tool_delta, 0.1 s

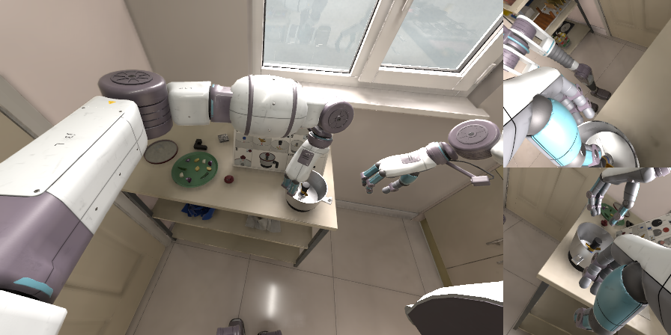R 428 541 343, -1 100 0, -98 -1 20, 33, tips 22 31 153, 34 84 154, 9 85 154. L 153 532 372, 15 97 21, 54 -25 80, 43, tips 22 -26 153, 34 -90 155, 9 -90 154. Base. Camera 1522, 0 78 62, 100 0 0

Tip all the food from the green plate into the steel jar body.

R505501497500499500501t500500500i500500500m500500500 L500496496499500500499t500500500i500500500m500499501 B458513553
